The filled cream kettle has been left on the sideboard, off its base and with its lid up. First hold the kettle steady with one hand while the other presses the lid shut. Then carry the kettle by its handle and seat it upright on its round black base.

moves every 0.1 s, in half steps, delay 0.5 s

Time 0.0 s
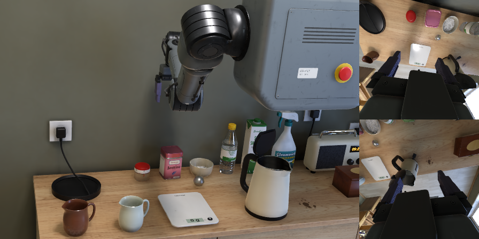C520 R617642708500600500596500529094e672546667 L506650705500600500596500529094e514615617

hold
B500501494
B501504479
B502508461
B503510450
B503509450
B503507461
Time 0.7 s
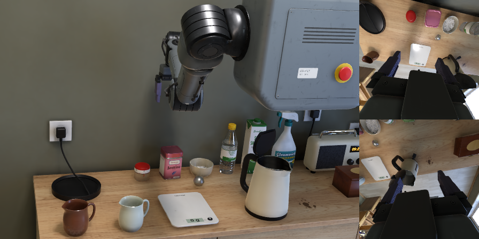C520 R618642708500600500596500528094e673546667 L506650705500600500596500528094e514615617

B502504479
hold
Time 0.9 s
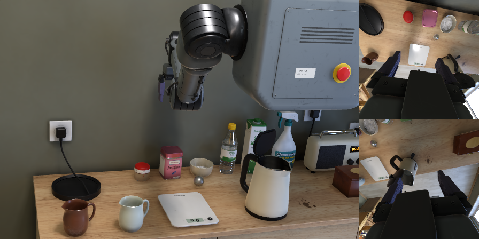C520 R624642705500600500597500523094e677546661 L513650709500600500597500523094e516615620

hold
hold
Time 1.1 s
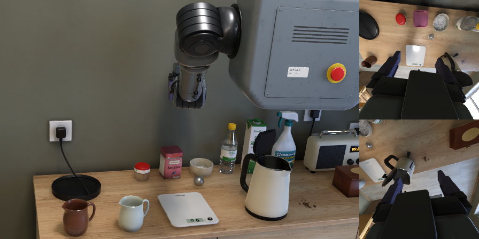C520 R633642701500600500599500515094e682546654 L522650714500600500599500515094e518615625

hold
hold
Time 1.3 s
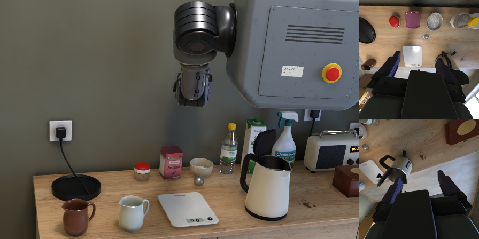C520 R638642700500600500599500511094e685546650 L527650716500600500599500511094e520615628

hold
hold
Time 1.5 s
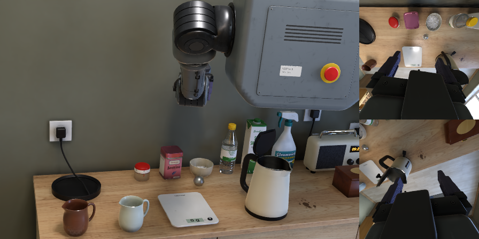C520 R637642700500600500599500512094e684546650 L527650716500600500599500512094e519615628

Le509494504
hold
Le510490508
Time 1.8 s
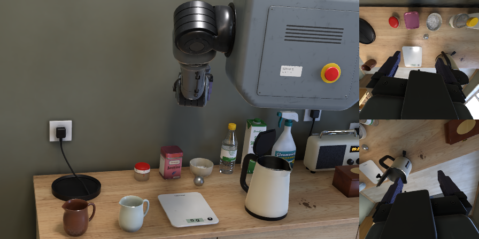C520 R637642700500600500599500512094e684546650 L527650716500600500599500512094e519615628

hold
Le506486513
Le505482516
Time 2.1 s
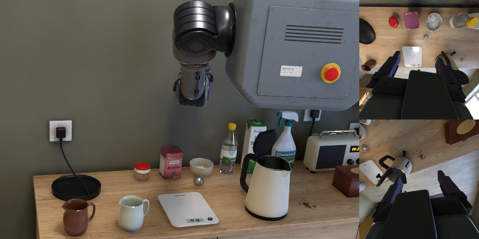C520 R637642700500600500599500512094e684546650 L527650716500600500599500512094e520614628

Le503480517
Le501480516
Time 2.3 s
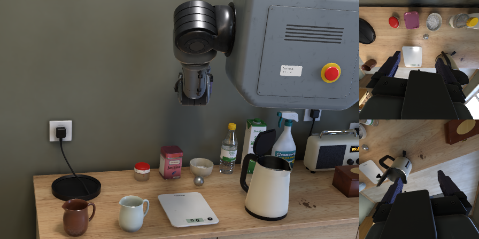C520 R637642700500600500599500512094e684546650 L527650716500600500599500512094e521613629

Le499480517
R500500500500500500460 L500500500500500500460e499478517
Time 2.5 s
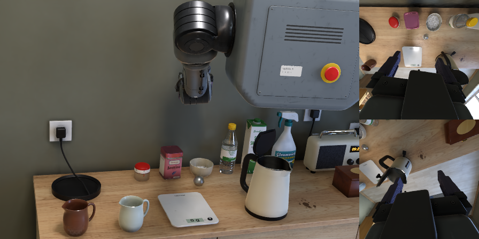C520 R637642700500600500599500512094e684546650 L527650716500600500599500512094e522612630

R487500498501496502460 L511512491504508495460e507498500
R472502496501490502460 L530528479510520489460e522530475
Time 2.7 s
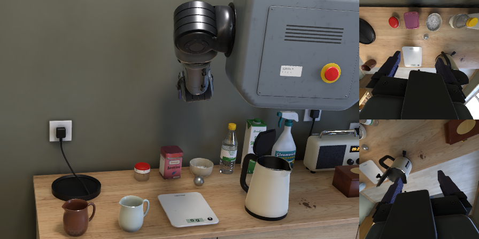C520 R637642700500600500599500512094e684546650 L527650716500600500599500512094e522610632

R457504491503484501500 L541540468515528486500
R444502490504482502460 L543542464518530484471
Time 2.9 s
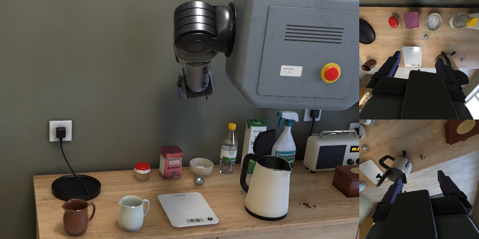C520 R637642700500600500599500512094e684546650 L527650716500600500599500512094e522608633

R435498491505480504460 L544542461519530486500
R434498492504480502460 L545544458518528487500
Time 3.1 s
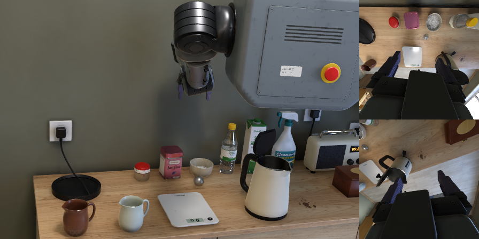C520 R636642700499600500599501513094e684546650 L527651716501600502600499509094e523607634

R434498489504482502460e467494518 L548544456520528487500
R434496489504482502460e464490518 L546544457521528489500
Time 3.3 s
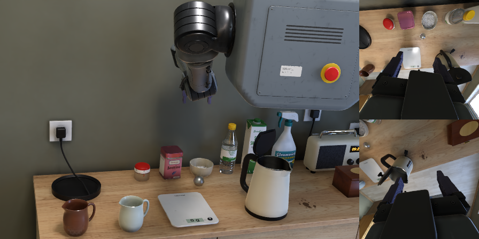C520 R632643699499600501598501518075e682547651 L532655712507600507600493499067e526612629

R435496491504482502460 L545546456521528489500e466556427
R434498492504482502460 L546544457521528489500e456556417
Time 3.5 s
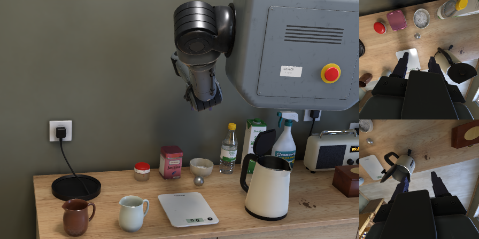C520 R625642698498600503597502526054e680547653 L537660708514598513598488487052e530618623

R434500489504482502466 L549544461524528490500e440546417
R434502489506480501500 L546544464527526490500
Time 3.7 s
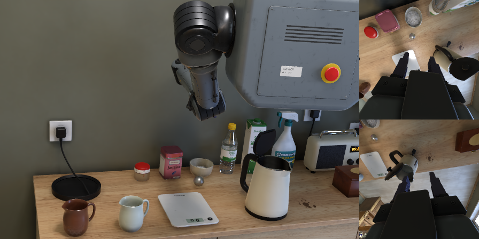C520 R618642697497600504595502533054e676546655 L542664703520596519596485475052e530623617

R437508489507478503500 L544544468527526490500
R441512492507478503500 L545542474528526492500
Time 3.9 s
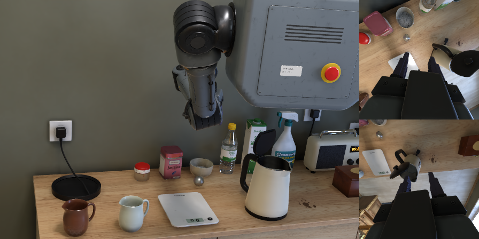C520 R609642695495600505591502541027e672545657 L548670697527593525591484461052e527629609

R452518494506480501500 L542540484529524494500
R460524496506480501500 L537540491529522494500
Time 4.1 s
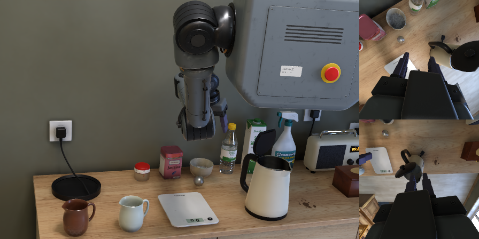C520 R603642695494600506589502545005e668545659 L553674694532590529587484453052e520634600

R472530496504482502500 L534540502525520494500
R485532498503488501500 L532540511521514496500
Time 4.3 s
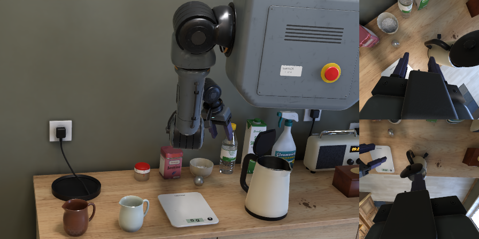C520 R596642693493599508585502553000e663546661 L558679690538586534581487443052e513637592

R494524501 L522528512513508499500
L506514506
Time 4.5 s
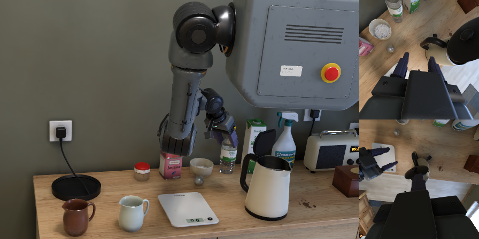C520 R589645692492599510579501561000e660547662 L564684687545580540574493433052e508638587

hold
R500500500
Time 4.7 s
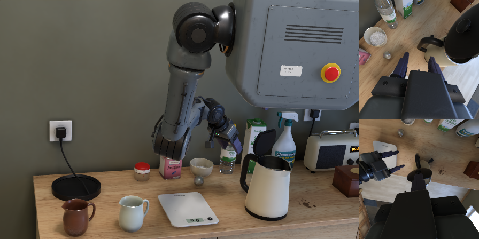C520 R587649692490599511575500566000e657549663 L568689688550575543568497427052e506639585

hold
hold
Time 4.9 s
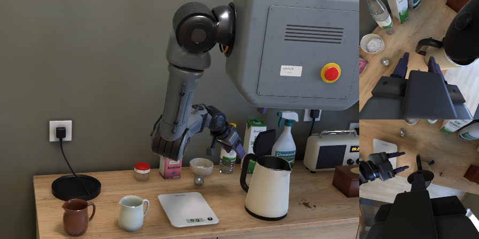C520 R586651692490599511575500567000e656551663 L570691688551573545567500425052e505639585

R500506500 L511514510
R500514500500498500500 L523530519502500499500
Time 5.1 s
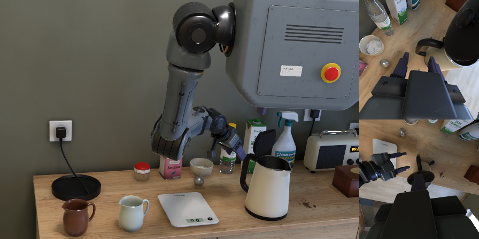C520 R586651692490599511575500566000e656551663 L570691689551573545567500425052e505638585

R501524502 L532538525
R497530502e492512503 L533544527
R494534506e486516504 L532548529
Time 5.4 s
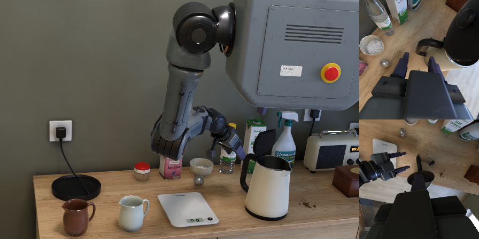C520 R586651692490599511575500566000e656551663 L569691689551573545567500425052e505639585

R494534506e489518505 L535546530
R496534505 L531540528
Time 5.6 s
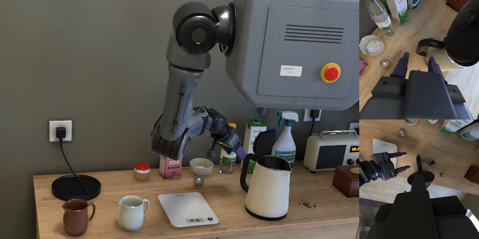C520 R586652692490599511574500567000e656552663 L572694691551573546567500426052e507638588

R498530504 L525538522
R497522502501500502500 L518530517
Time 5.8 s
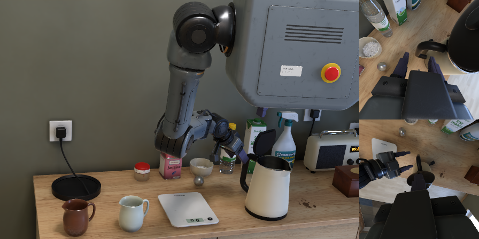C520 R586655692490599511574500567000e655553664 L575698693551573546567500425052e510638592

R498516504 L516520514
R499508503 L509512506
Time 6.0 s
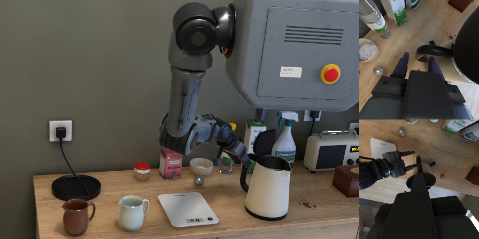C520 R585658693490599511574500567000e653556664 L578703696551573546567500425052e514636597

hold
hold
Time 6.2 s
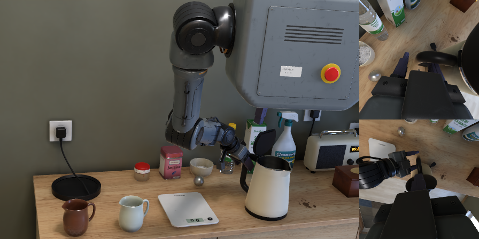C520 R585662693490599511574500567000e652558664 L582708699551573546567500425052e517634601

L497500499500500500460
R500500500 L500500500500500500460
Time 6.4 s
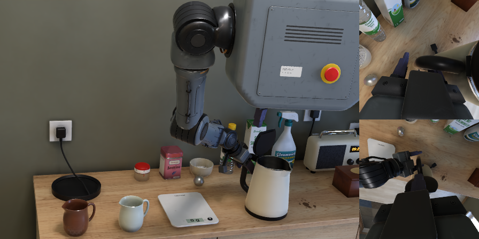C520 R585664694490599511574500567000e652559664 L583711701551573546567500425052e520632605

L500500500500500500460
hold
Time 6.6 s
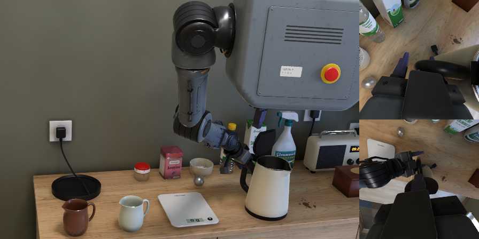C520 R585665694490599511574500567000e652559664 L584712702551573546567500425052e520632605

hold
L500500500500500500460
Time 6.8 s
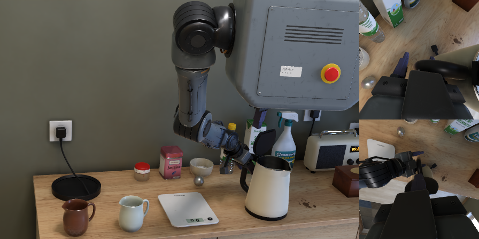C520 R584665694490599511574500567000e652559664 L584712702551573546567500425052e520632605

L498500501500498500470
hold
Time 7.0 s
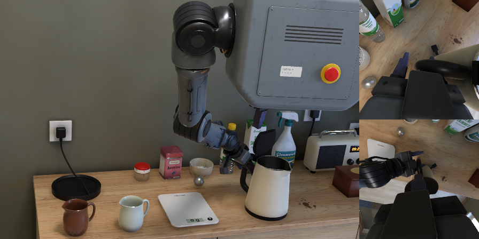C520 R584665694490599511574500567000e652559664 L584712702551573546567500426052e520632605

hold
hold
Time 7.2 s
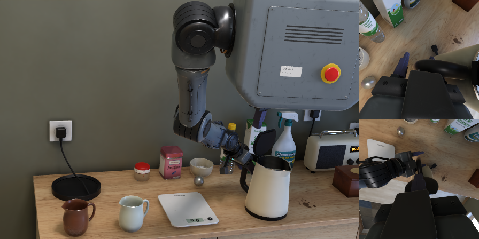C520 R584665694490599511574500567000e652559664 L584712702551573546567500425037e520632605

R512504488
R524506474
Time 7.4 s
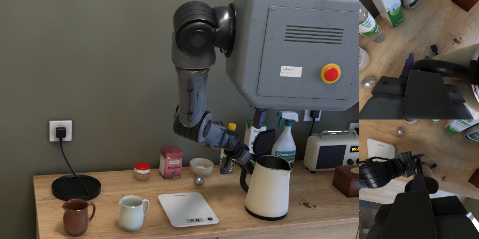C520 R585665694490599511574500567000e652559664 L585712701551573546567501425027e520632605

R535508462
R541510456e545494489
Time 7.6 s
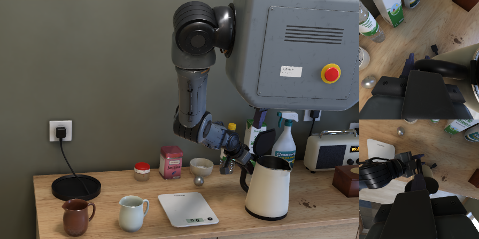C520 R585665694490599511574500567000e652559664 L584712702550573547567501426027e520632604

R546518448
R546528448
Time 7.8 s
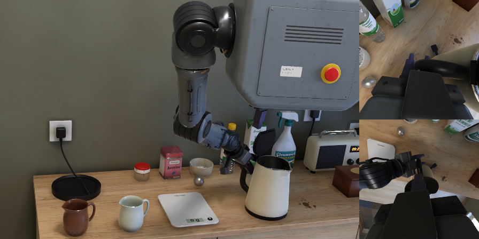C520 R585665694490599511574500567000e653559664 L584712702550573547567501426027e520632604

R541542456
R530556465
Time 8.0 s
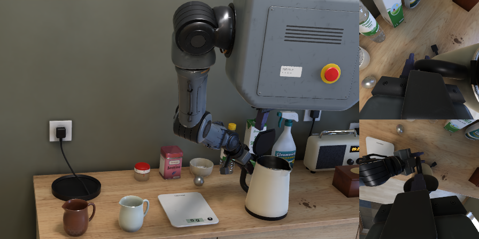C520 R588666690490599511574500567000e657560663 L584712702550573547567501426027e520632604

R516558481
R502554496
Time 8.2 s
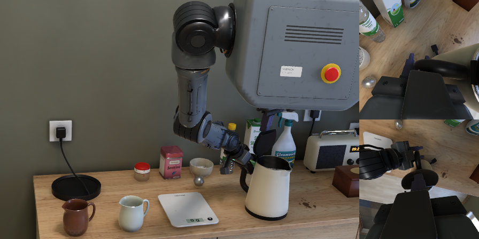C520 R594668683490599512574500567000e662559661 L584712702550573547567501426027e520632605

R503540498
R501524502
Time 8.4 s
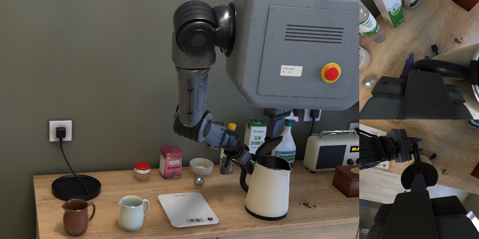C520 R598670679490599512574500567000e667561660 L584712702550573546567500426027e520631605

R499516503
hold
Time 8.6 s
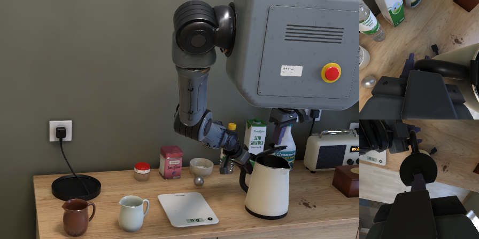C520 R601675675490599511574500567000e669565659 L584712702551573546568499426027e521631605

hold
R501476502e506478501
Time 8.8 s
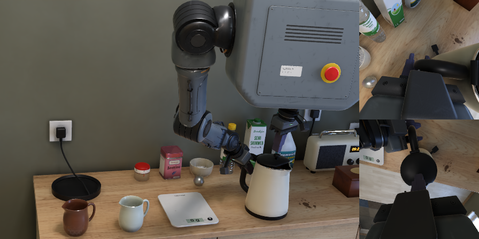C520 R602681675490599511574500567000e668568659 L584712702549573547567502426027e520632604

R503438498 L498496501
R515410491 L498480501495500496500
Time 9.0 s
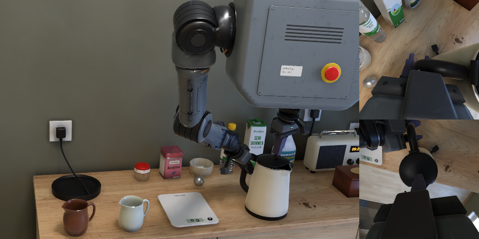C520 R602682675490599511574500567000e668568659 L584712702550573547567502426027e520632604

R527406479 L497462499495500496500
R543416467 L485440498493498493500
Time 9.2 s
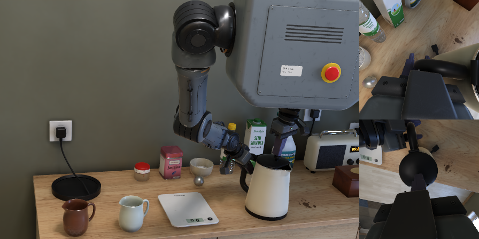C520 R602682675490599510574500567000e668568659 L584712702550573547567502426027e520632604

R560434456e568456458 L465432493491492489500
R560462453e562472459 L431440484492486491500
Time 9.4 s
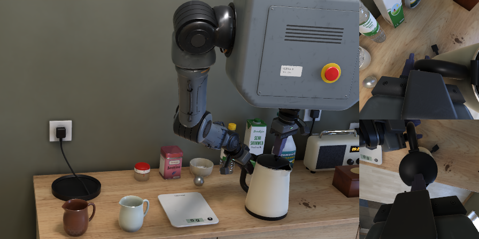C520 R602678675490599511574500567000e669564659 L584712702550573547567502426027e520632604

R549484461 L410458480495482491500e458518444
R526496477 L400474479496480493500
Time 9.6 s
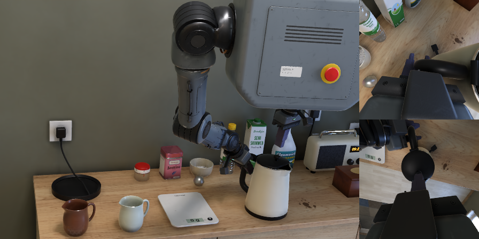C520 R604668673490599511574500567000e675558656 L583711701549574547567503426027e519633602

R510500494 L401484481496478493500
L402484483496478493500
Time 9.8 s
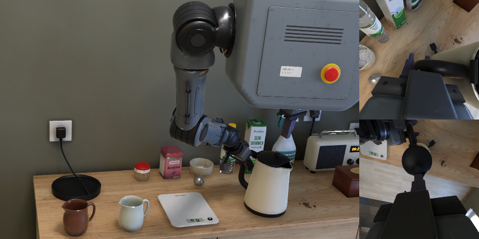C520 R610659669490599512574500567000e683553652 L581704701549573547569502427028e515635598

L401488484496478493500
L401490481496478493500
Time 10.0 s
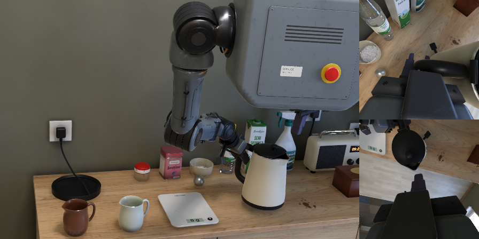C520 R616656664490599512574500567000e689552647 L573699698546574550573501431027e510637591

L401494481496478490500
L401494484496478490500
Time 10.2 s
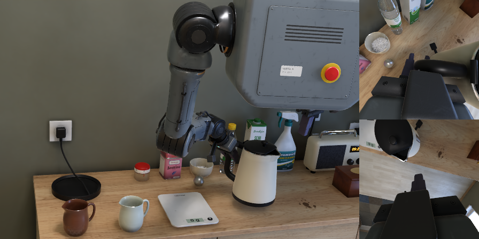C520 R618656661489599511574500567000e690552646 L561698696542574553578501437027e505639584

L400494482496478493500
L401492481496478493500
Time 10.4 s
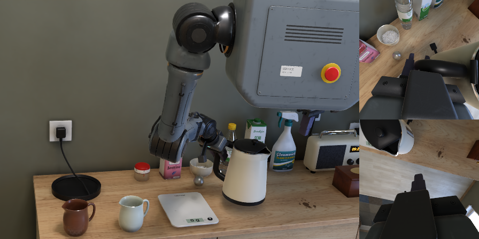C520 R618656662490599511574500567000e690552646 L550697694537574556583501444027e501639579

L401494481497476492500
L400494482497476492500
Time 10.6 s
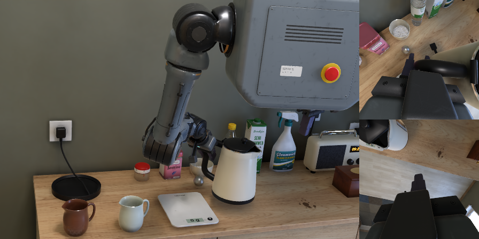C520 R618656662490599511574500567000e690552646 L539696692533574559587501451027e497639574

L400494482497478492500
L400494482497478492500
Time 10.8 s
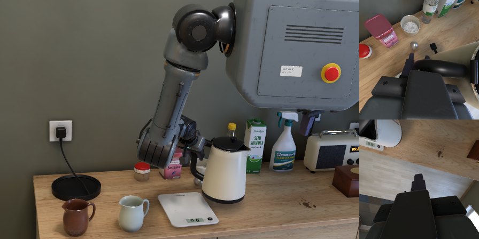C520 R618656662490599511574500567000e690552646 L528696690528574562591501458027e494639569

L400496482499476491500
L400496482499476491500
